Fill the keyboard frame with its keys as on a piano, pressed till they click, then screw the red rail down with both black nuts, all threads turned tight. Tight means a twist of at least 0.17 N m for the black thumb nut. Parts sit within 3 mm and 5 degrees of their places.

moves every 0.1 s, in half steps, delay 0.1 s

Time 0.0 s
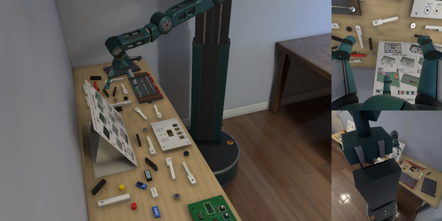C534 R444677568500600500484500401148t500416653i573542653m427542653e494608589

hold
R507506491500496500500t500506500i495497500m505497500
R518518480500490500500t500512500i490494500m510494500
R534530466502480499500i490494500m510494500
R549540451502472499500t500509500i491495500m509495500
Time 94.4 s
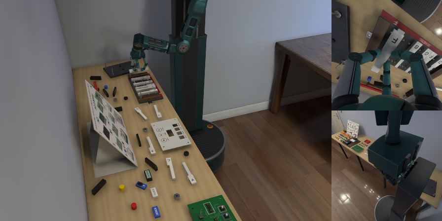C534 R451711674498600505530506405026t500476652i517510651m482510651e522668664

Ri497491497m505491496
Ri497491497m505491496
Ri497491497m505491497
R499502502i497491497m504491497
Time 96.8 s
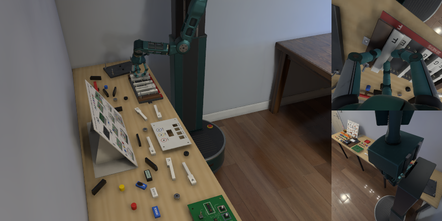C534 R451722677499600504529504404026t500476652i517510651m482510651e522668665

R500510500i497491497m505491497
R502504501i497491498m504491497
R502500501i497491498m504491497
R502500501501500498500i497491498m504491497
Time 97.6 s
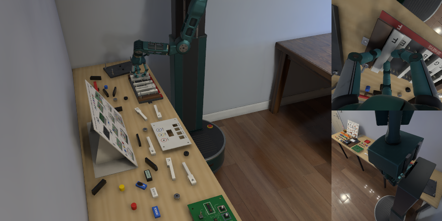C534 R451723676500600504529504404026t500476652i517510651m482510651e522668665

Rt500503499i499498500m501498500
Rt500499500i501500500m499500500
Rt500499500i501501500m499501500
R500500500t500499500i502501500m498501500
R500496500t500498499i503502500m497502500
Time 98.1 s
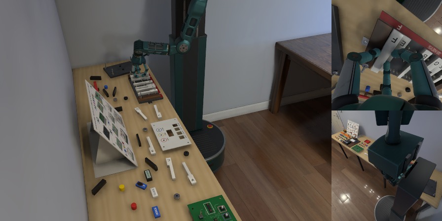C534 R451723676500600504529504404029t500473653i518510651m482511651e522668665

R499492498t500497499i504502500m496502500
hold
R500498500t500499500i503502500m497502500
Ri503502501m497502501
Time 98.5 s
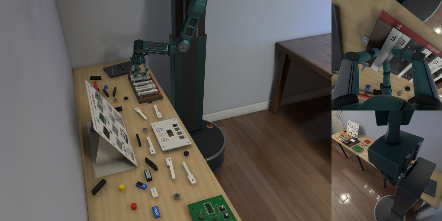C534 R451722676500600504529504404036t500471652i521512651m478512651e522668665

Ri503502501
R500498500m498501501
R500488500
R499480502
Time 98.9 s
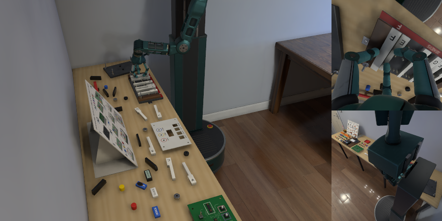C534 R451722676500600504529504404040t500471652i525514652m476514652e522668665

R494482513506500502500
R489492524509498505500
R486498527511498505500
R490500522510498503500
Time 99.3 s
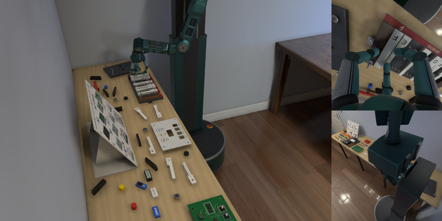C534 R450719679498600507530507405041t500471652i525514652m475514652e522668665

R495506511
R499512504
R500514500
R500516500m499501501
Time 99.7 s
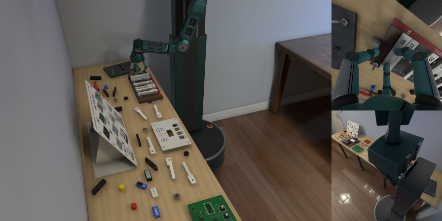C534 R448720682497599511531512405041t500471652i525514652m475514652e521668665

R500518500i501501501
R500518500
R502524499m497501502
R502528499i502501502
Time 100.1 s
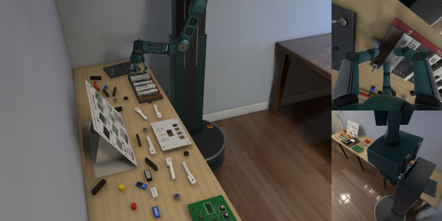C534 R448721682496599511531512406040t500471652i525514651m476514651e521668665

R502526501m496502502
R499518502502500501500
Ri503502503m495503503
hold
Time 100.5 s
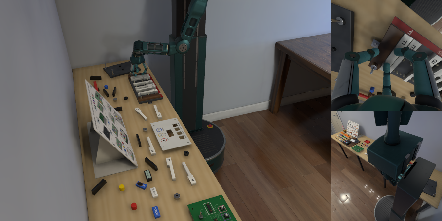C534 R448723682496599511531511405040t500471652i524514651m477514651e521668665

R500512500m494503503
R501492498
R504470487500494500500i504502503m493504503
R508452457500478500500i502501501m497502501
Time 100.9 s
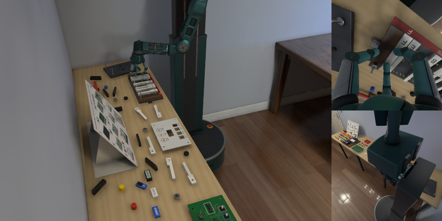C534 R449722682496599511530511405043t500471652i526515653m474515653e522668665

R515450423498462499500i499500499m502499499
R520458391498448499500i498499498
R521466371497440497500m503498498
R519472362497436497500
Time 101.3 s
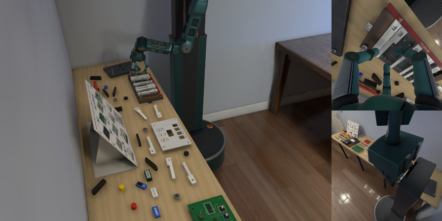C534 R451712667494599509553511416044t500471652i526515653m472516654e527670662

R519476362497434495500
R521478363497432495500
R522480361495432495500
R522488361495434495500
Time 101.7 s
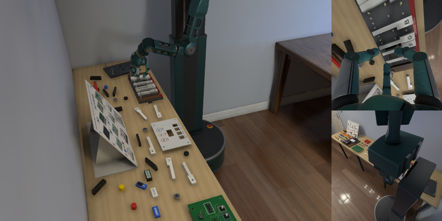C534 R455707637494600505587508451042t500471652i526515652m474515652e530670657

R520496358497434495500
R520506358497432495500
R520516360497432495500
R519532364497436495500
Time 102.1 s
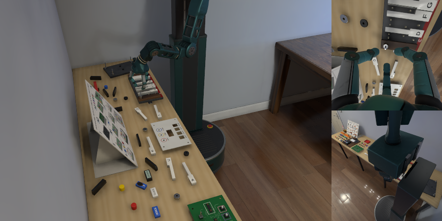C534 R460706608496600502600504497042t500471652i526515652m474515652e527668648

R517546370499440496500
R516552388499448496500
R512550412497458497500
R507544444496472499500
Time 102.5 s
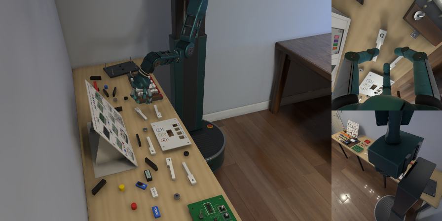C534 R464714581499600501592500540042t500471652i526515652m474515652e523663637

R504534470498486499500
R501518488498494499500
R499506498
hold
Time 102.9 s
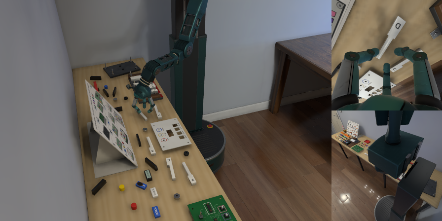C534 R466721572500600501585500553042t500471652i526515652m474515652e522661633

hold
hold
R496510499t500503500i497498500m503499500
R492520500500502500500t500504500i496498500m504498500
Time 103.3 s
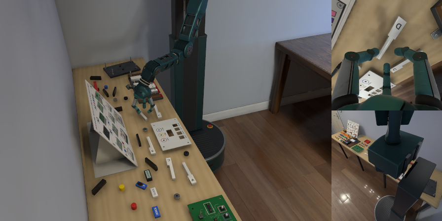C534 R465722573500600500585500553042t500471652i526515652m474515652e522661633

R490526499t500504500i496498500
R492528500t500500501i499499500m501500500
R496526499t500503499i495497498m505497498
R500520500t500502500i498499500m502499500
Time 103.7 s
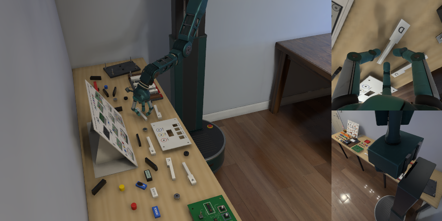C534 R464727572500600500585500552034t500475652i522513652m478513652e520659632

R502512501t500503499i496498499m503498499
Rt500506498i493496497m507496497
Rt500501500i499500500m501500500
Rt500499501i502501501m498501501
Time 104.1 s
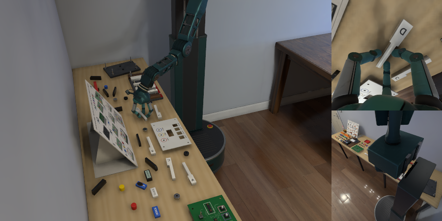C534 R464730572500600500585500552026t500478651i518510651m481511651e520659632

hold
Rt500501501i500500502m500500502
Rt500504500i497498501m503498501
Rt500505500
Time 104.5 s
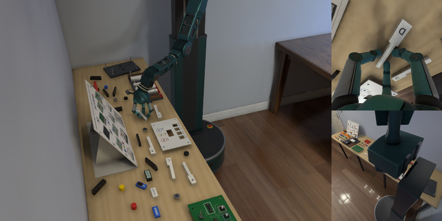C534 R464730572500600500585500552029t500477652i519511652m480512652e520659632

Rt500505500i496498500m505497500
Rt500503499i495497498m505497498
Rt500507497i490494495m509495495
Rt500510495i487492493m512493493
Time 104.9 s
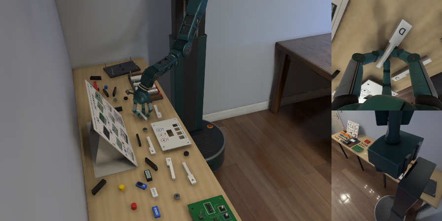C534 R464730572500600500585500552020t500481653i516509653m484509653e520659632

Ri490494494m510494494
Rt500511495m508495496
R500498500t500511494i492495495
R500484500i492495495m507495496
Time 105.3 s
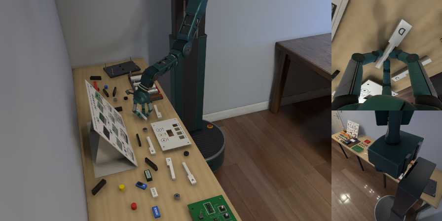C534 R464730572500600500585500552015t500481652i512507651m487507650e520659632

R500468500500502500500
R498448506500504500500t500510495i493494495m506495496
R498430516500508500500i493494496m506495497
R493420548500526500500t500511495i493494496m506495497
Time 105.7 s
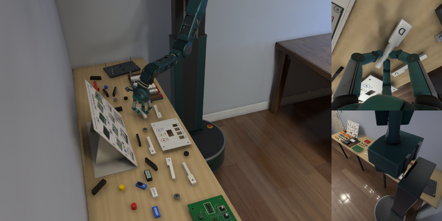C534 R464723573500600500586500551015t500481652i512507651m488507650e521660633

R487420584499548502500i494494496m505495497
R484436612499562502500t500512495i494493496m505494497
R482458626500570500500i494493496m505494497
R480480632502574501500i494493496m505494497
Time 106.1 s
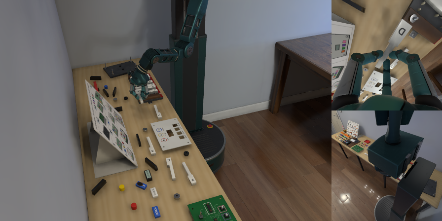C534 R461707588498600499597502523015t500482652i512507651m488507650e523664640

R478492633503576503500t500511495i494493496m505493497
R478500633503578503500i494492496m505493497
R480508633504578501500i494492496m505493496
R480518632504576501500i495492496m505493496
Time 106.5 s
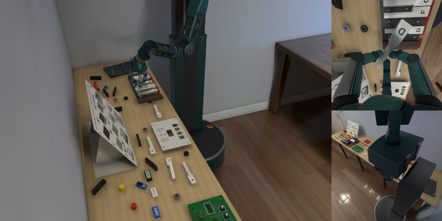C534 R457704616497600500595503469015t500482652i512507651m487507651e525667649

R478528631504574501500t500512494i495492496m504493496
R478534631504574501500i495492496m504493497
R480536627504572501500i495492496m504493497
R483538607504562501500i495492496m504493497
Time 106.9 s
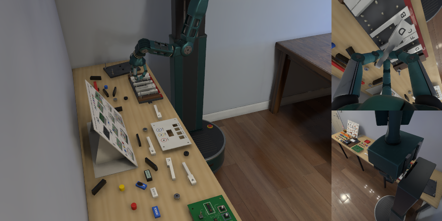C534 R453710644497600503565504424015t500482652i512507651m487507650e524668656

R487540586504548501500i495492496m504493497
R491538556504530501500i496492496m503493497
R494530529502516501500i496492496m503493497
R499518512502508501500i496491496m503493497
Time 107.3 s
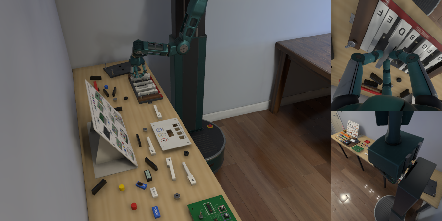C534 R450718662498600505534505406015t500482652i512507651m487507650e521668660

R499508502i496491497m503492498
Ri496491497m503492498
R500500500i496491497m503492498
Ri496491497m503492497
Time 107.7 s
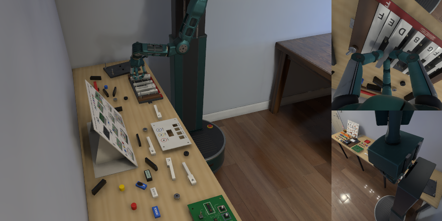C534 R450720664498600506530506405015t500482652i513507651m487507651e520667660

Ri496491497m503492497
Ri496491496m503492497
R502502501i496491496m502492497
R504504501498500499500i496491496m502492497
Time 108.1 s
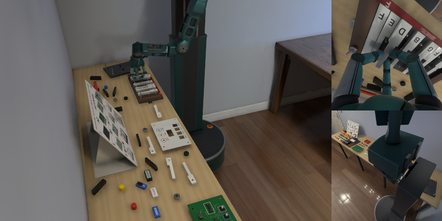C534 R450720664498600506531506405015t500482652i513507651m487507651e520667660

R504506501i497491497m502492497
R502508501i497491497m502492498
R500512500i497491497m502492498
R500512500t500512494i496491497m502492498
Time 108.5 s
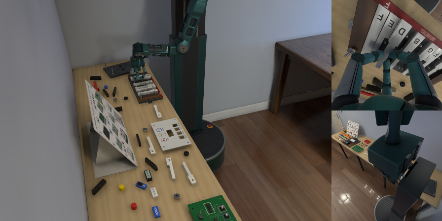C534 R450722664498600505531505405015t500482652i513507651m487507651e521668661

R500512500i496491497m502492497
R500512500i496491496m502492497
R500512500i496491496m502492497
R500512500i496491496m502492498
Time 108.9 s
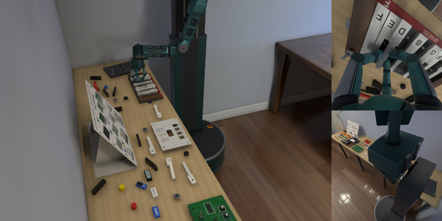C534 R450724664498600505531505405015t500482652i513507651m487507650e521668661

R500504500i496491497m502492498
R500498500i497491497m502492498
R500496500i497491497m502492498
Ri496491497m502492498
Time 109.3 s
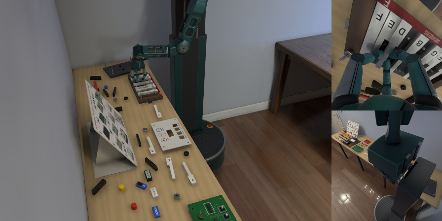C534 R450725664498600505531505405015t500482652i513507651m487507650e521668661

Ri496491497m502492498
Ri496491496m502492497
Rt500509496i496494497m502495498
Rt500503498i499498499m501498499
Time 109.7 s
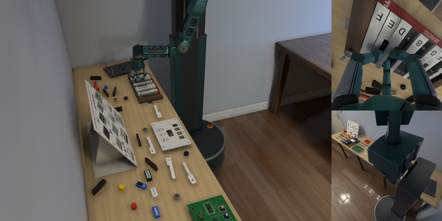C534 R450725664498600505531505405015t500482652i513507651m487508651e521668661

Rt500499500i501500500m499500500
Rt500499500i501501500m499501500
Rt500499500i502501500m498501500
R500496500t500498500i502501500m497501500
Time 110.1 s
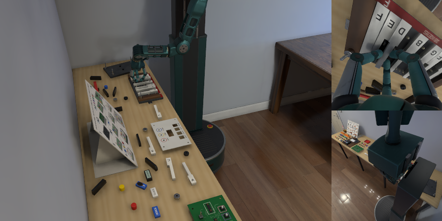C534 R450724664498600505531505405018t500480652i514508651m486508651e521668661

R501492498t500497500i503501500m497502500
hold
Rt500499500i503502500m498501501
R500500500i503502500m498501501
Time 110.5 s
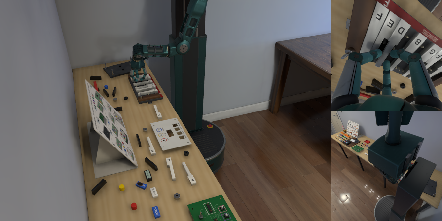C534 R450723664498600505530505405024t500477652i516509651m483510651e521668661

Ri503502501m497502502
R500498500
R500486500
R501476502t500499500
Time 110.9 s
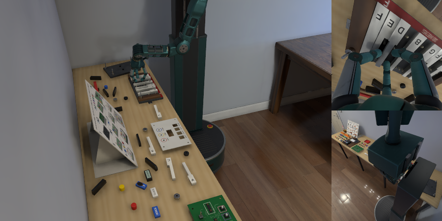C534 R450723664498600505530505405029t500477652i520511652m480511652e521668661

R505480514504500501500
R510490525508500502500
R509496527510500503500
R506500522508500502500
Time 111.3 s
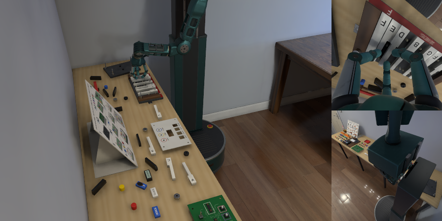C534 R451719667497600508531509405030t500476652i520511652m480511653e522668661

R505506514
R503510505502500501500
R500514500
R500514500
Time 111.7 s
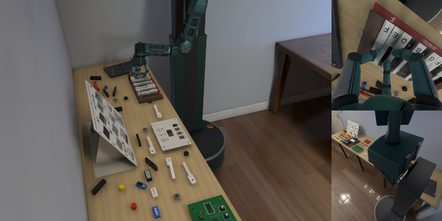C534 R452721670496599511530512405029t500476652i520511652m480511652e524669662

R502516501
R502518499m498501501
R502522499i501501501
R500520500
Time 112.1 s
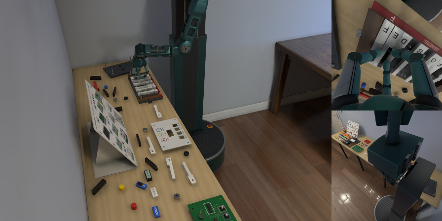C534 R452723670496599511530512405028t500476652i519511652m481511652e524669662

R500520500
Ri502501502m497502502
hold
Ri503502502
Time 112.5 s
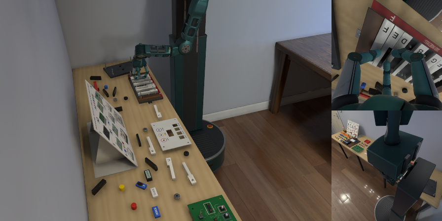C534 R452723670496599511531512406029t500476652i519511651m481511651e523669662

R500514500i503502503
R502494499m496502502
R505472491501496498500m496503503
R511456466500484500500m498501501
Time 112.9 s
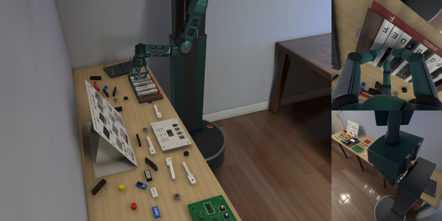C534 R452722669496599511531511406032t500476652i521512653m479512653e524669662

R523454438498470499500i499500499m501499499
R538464409498454499500
R546474386497442497500m502499499
R549482376495436496500
